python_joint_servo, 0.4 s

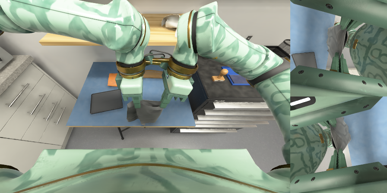R joints 80 29 -64 129 146 -124 56, 282 -62 1088, -23 19 -95, 97 -1 -24, 3. L joints 112 20 -96 121 144 -92 34, 282 25 1088, -24 -5 -97, -97 1 24, 3. Torso joints 360. Base. Head 0 58. Camera 127 0 1382, 53 0 -85, 0 -100 0
right.servo_j([1.395, 0.501, -1.108, 2.259, 2.547, -2.167, 0.980])
right.gripper.move(0.003)
left.servo_j([1.960, 0.356, -1.671, 2.115, 2.517, -1.613, 0.596])
left.gripper.move(0.003)
torso.move(0.360)
base.move(0.000, 0.000, 0.000)
head.move(-0.001, 1.013)

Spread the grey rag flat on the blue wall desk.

right.servo_j([1.375, 0.501, -1.112, 2.243, 2.517, -2.182, 0.951])
right.gripper.move(0.006)
left.servo_j([1.947, 0.356, -1.681, 2.102, 2.485, -1.615, 0.586])
left.gripper.move(0.000)
